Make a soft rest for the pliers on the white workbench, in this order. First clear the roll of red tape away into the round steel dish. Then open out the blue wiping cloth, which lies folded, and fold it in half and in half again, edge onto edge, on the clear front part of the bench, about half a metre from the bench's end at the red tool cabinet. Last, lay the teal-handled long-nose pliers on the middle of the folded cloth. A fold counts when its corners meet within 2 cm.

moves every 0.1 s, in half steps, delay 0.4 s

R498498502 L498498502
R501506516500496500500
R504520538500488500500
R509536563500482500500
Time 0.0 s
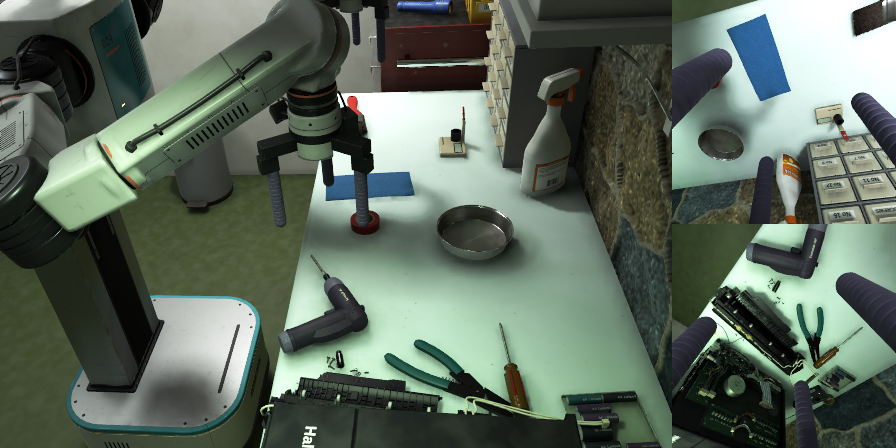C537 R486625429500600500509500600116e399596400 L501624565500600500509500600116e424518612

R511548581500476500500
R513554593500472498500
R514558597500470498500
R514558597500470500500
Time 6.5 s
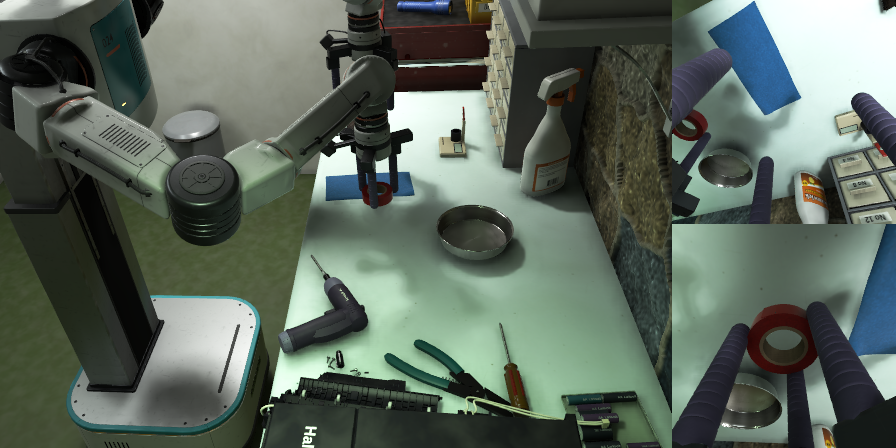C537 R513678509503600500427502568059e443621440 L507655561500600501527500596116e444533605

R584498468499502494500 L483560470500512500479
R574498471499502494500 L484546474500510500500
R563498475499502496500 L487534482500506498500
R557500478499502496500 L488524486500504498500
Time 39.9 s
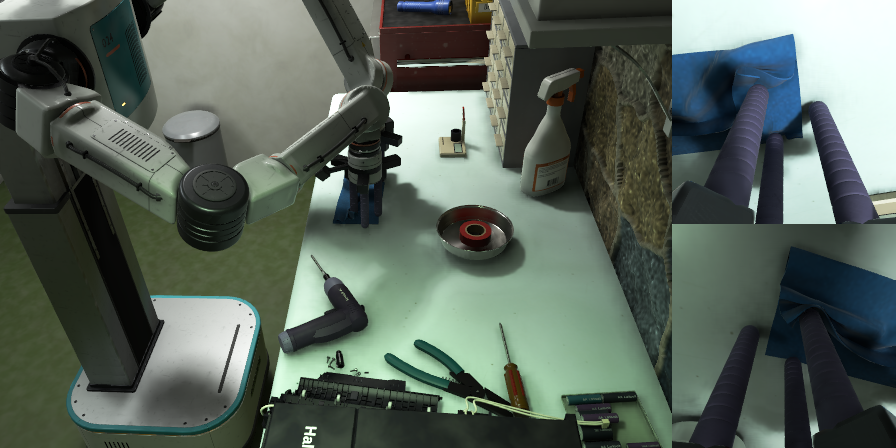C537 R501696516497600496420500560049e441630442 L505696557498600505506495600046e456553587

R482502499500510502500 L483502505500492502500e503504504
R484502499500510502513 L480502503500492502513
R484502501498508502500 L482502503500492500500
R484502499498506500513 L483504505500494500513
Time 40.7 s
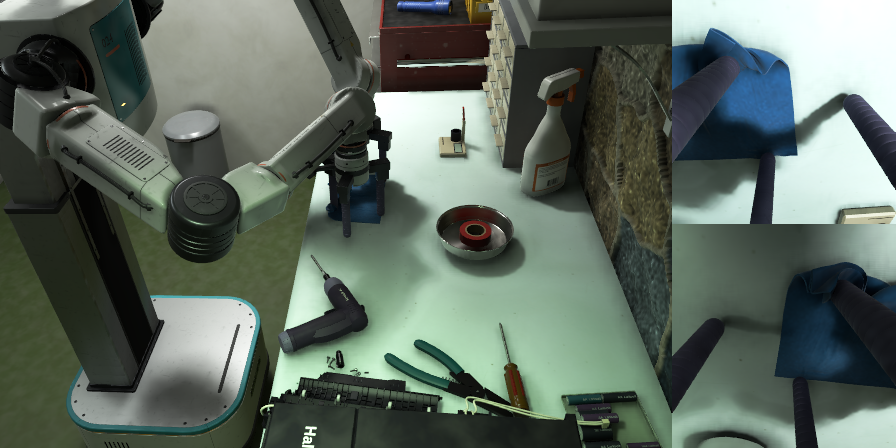C537 R495696516498600496430501572108e438632439 L499696559499600504491496599107e454549585

hold
hold
R498482500 L496484501
R500462500498500502497 L496464501
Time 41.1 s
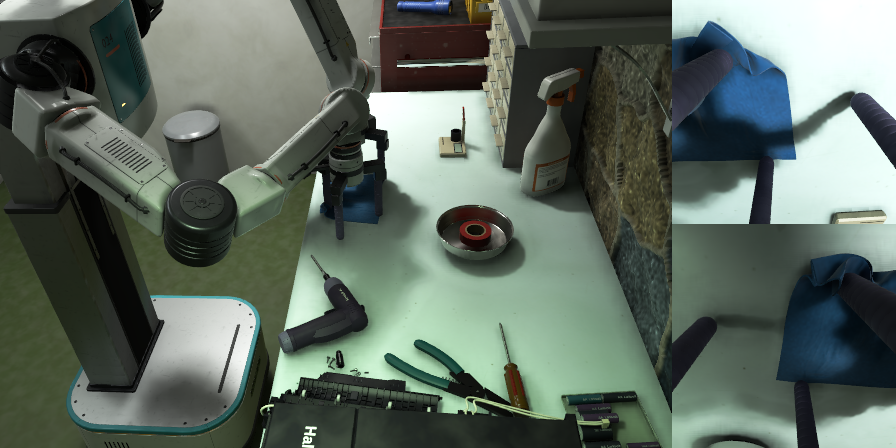C537 R493696516498600496432501573116e437633438 L497696559499600505489495599115e453549585

R500450502 L498450500
R498450500500498500477 L496452499500502500471
R493458495500484500500 L488466490500520502500
R484470488500468502464 L483480481500538502460
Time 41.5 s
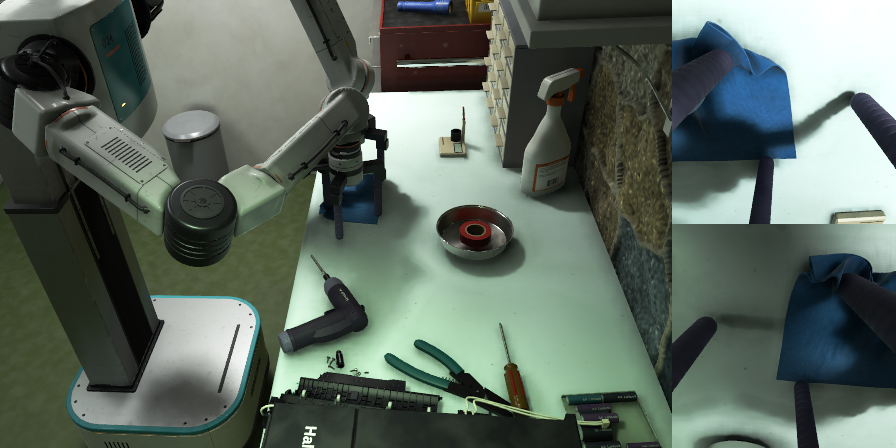C537 R493694516497600496432501573116e438630438 L497693559498600505489495599115e451546585

R475482484501456504500 L478490475500548502460
R470488481499448504460 L473494474500550502460
R470492481498446502470 L473496474501550504460e508508511
R473492484500452502500 L478498477500544502500e510510512
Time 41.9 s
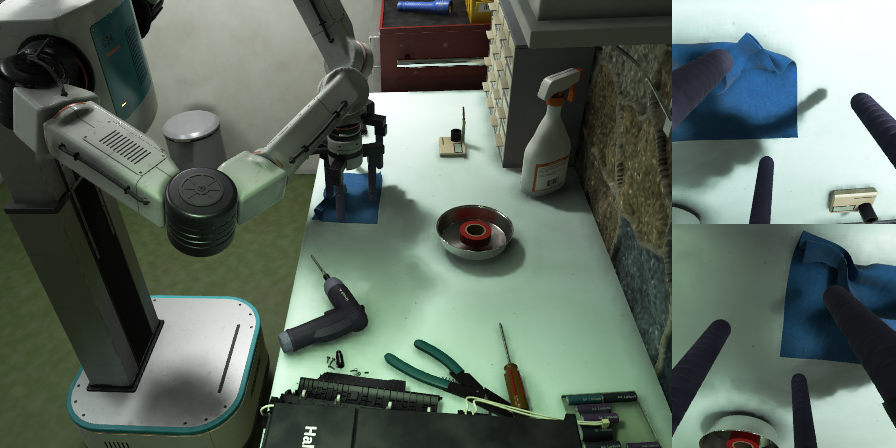C537 R492684515498600496426501567087e439625436 L496685557498600505499495600099e448541587

R482494491500470502500 L486498488500526500500e507508505
Le506506501
hold
hold
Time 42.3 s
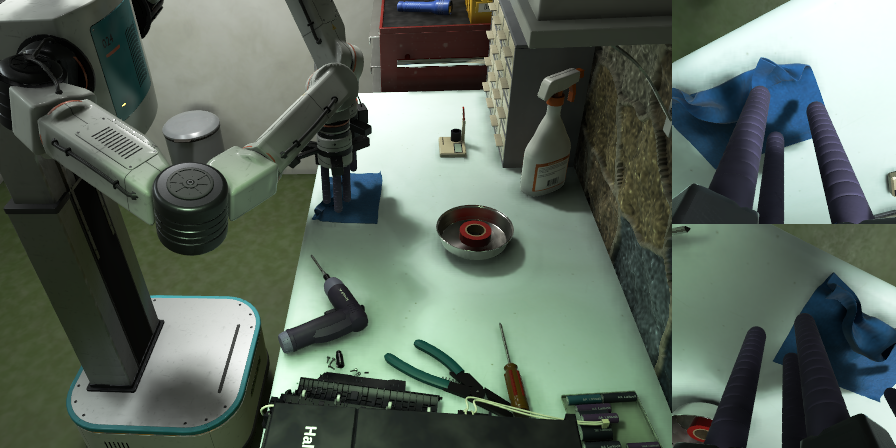C537 R486682511498600494406500534030e436620430 L491684552498600506536495593030e449541588

hold
hold
R517506515502512498496 L517504507498488500495
R537514528504526497490 L538508512496474499489
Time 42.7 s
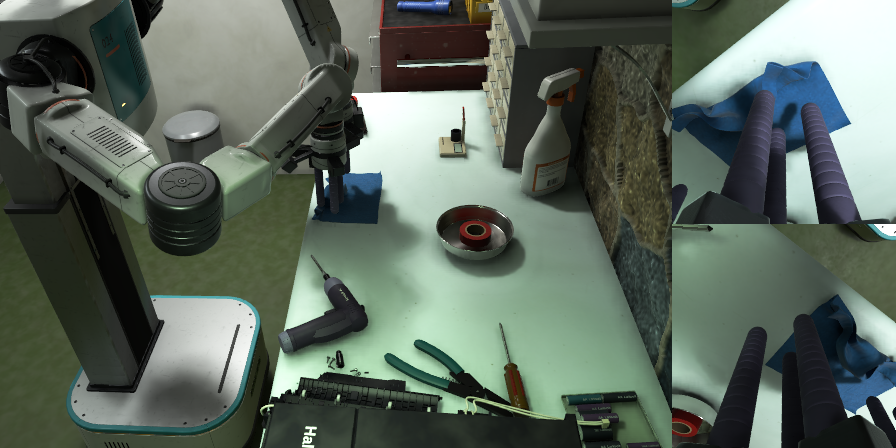C537 R485681510497600494403499526030e436619429 L490684551499600507543494590030e449541589

R551520536504534497500 L554514517493464497500
R557524539505536495496 L560516520491460495497
R551526536505532495500 L549522516493468497500
R541532526503524495500 L534528511496478499500
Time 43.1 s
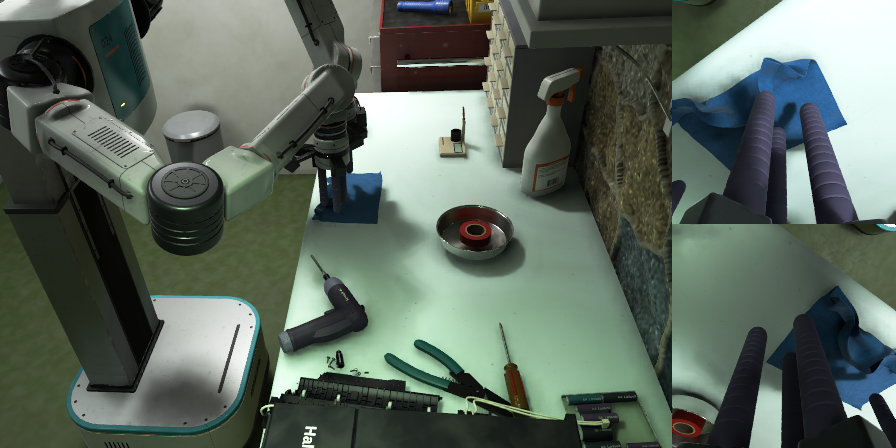C537 R489683512498600496406499535020e438621432 L493685551498600505534496594019e450543590

R527534514504514497500 L517532505
R511536504 L508532501500498498500
R502528500500500498500 L502524498
R496522499 L494518499
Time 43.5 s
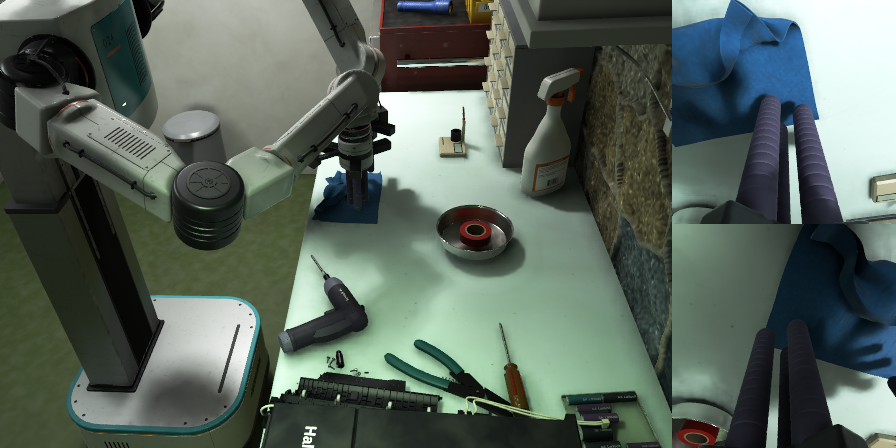C537 R500689520499600499417500556016e442627442 L505690555499600500510500599016e455549592

R476510502e489518496 L474508504
R452502506 L452504506
R440504506 L439504508
R434504507 L434504507
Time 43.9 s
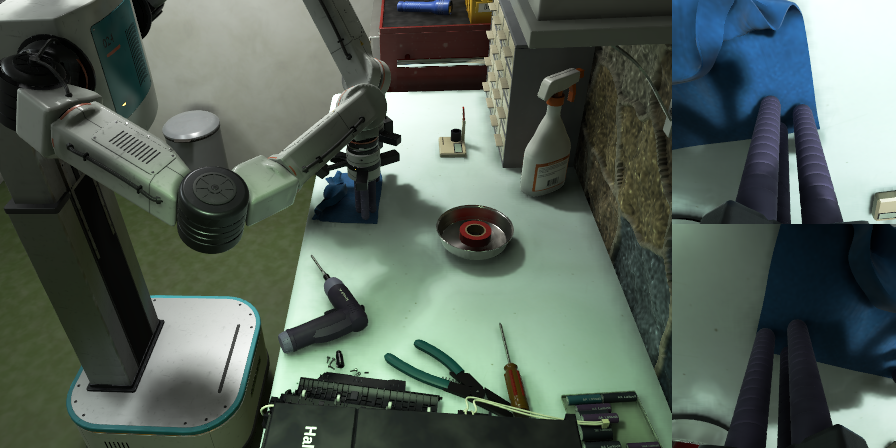C537 R502696520500600500418500558016e441631443 L506696555500600500509500600016e457554590

R434502505 L432504507
R434504505 L432504507
R440504506 L439504508
R448502507 L448504507
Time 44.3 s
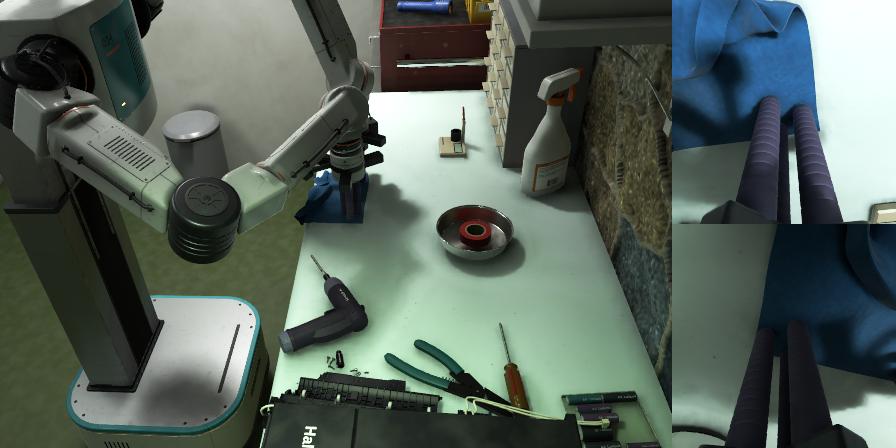C537 R491696521501600500418501558016e437633439 L495696556501600500509500600016e454548587

R468502503 L468504503
hold
hold
hold
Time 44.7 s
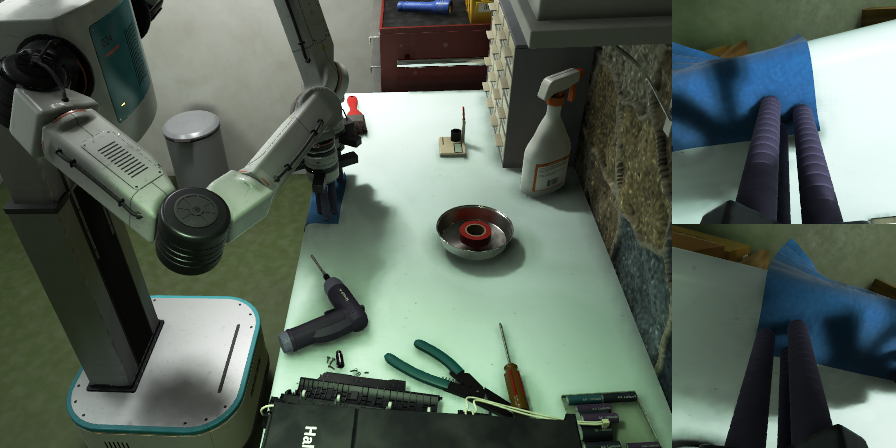C537 R479696523501600500418501558016e434635435 L483696557501600500509500600016e449543584

hold
hold
hold
hold
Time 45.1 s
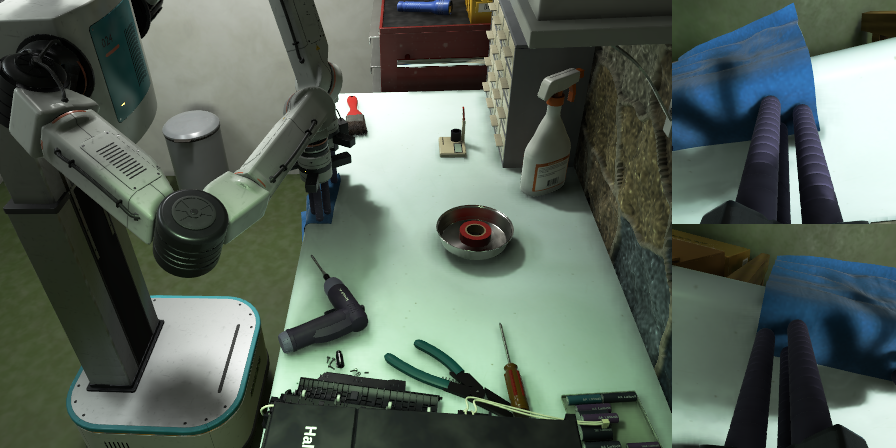C537 R477696523500600500418500558016e434635435 L481696557500600500509500600016e449543584

hold
hold
hold
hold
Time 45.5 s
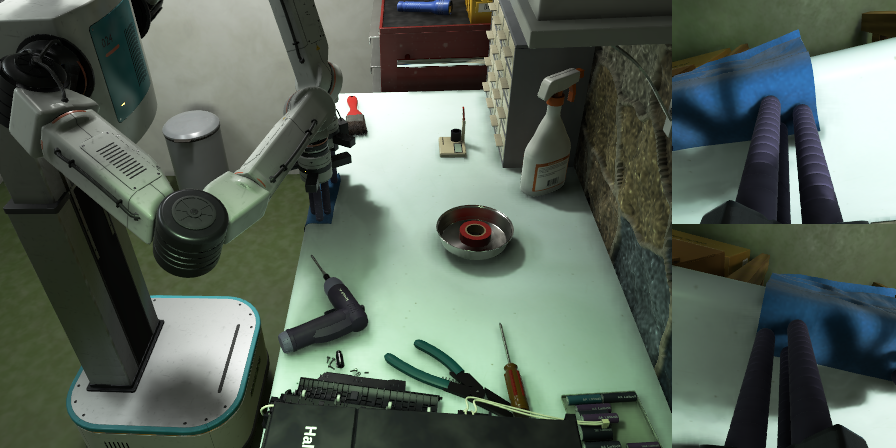C537 R477696523500600500418500558016e434635435 L481696557500600500509500600016e449543584

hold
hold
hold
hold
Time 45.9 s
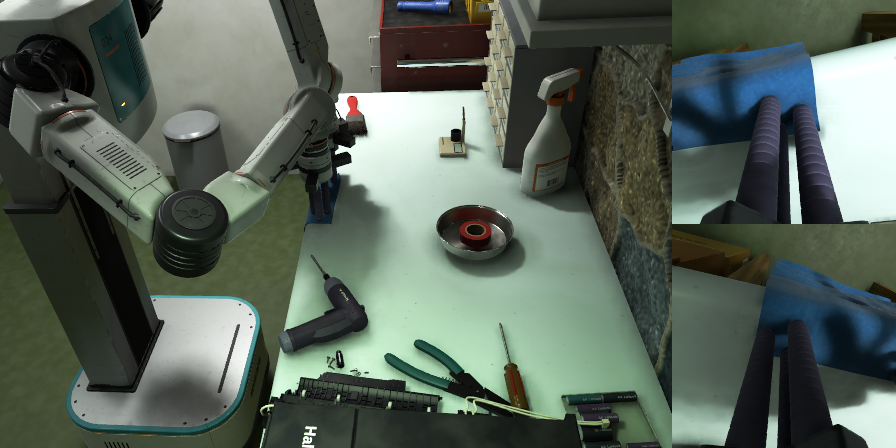C537 R477696523500600500418500558016e434635435 L481696557500600500509500600016e449543584

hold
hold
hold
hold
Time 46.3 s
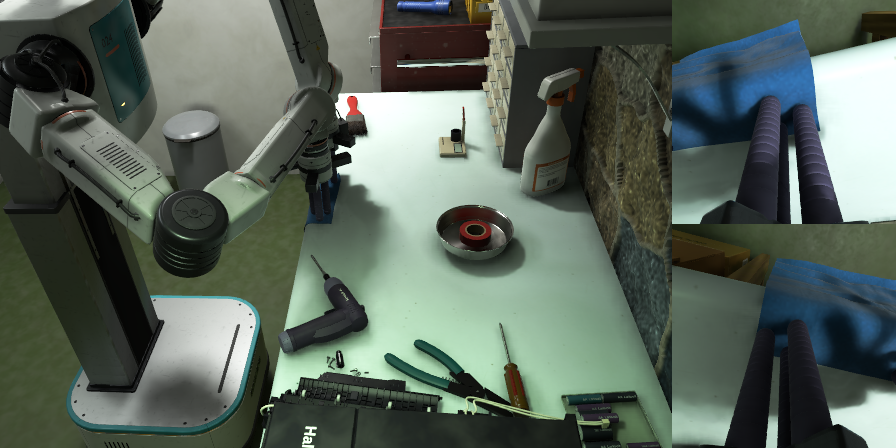C537 R477696523500600500418500558016e434635435 L481696557500600500509500600016e449543584

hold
R522504498 L522504500
R550504496 L548504498
R566502495 L564504495
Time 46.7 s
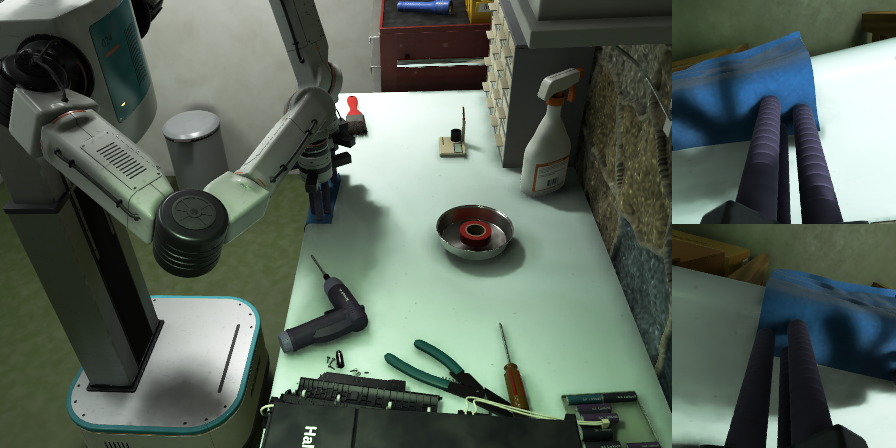C537 R477696523500600500418500558016e434635435 L481696557500600500509500600016e449543584

R570502494 L568504495e528536522
R570502492 L570504494e530540521
R570502492 L570504496
R570502494 L570504496
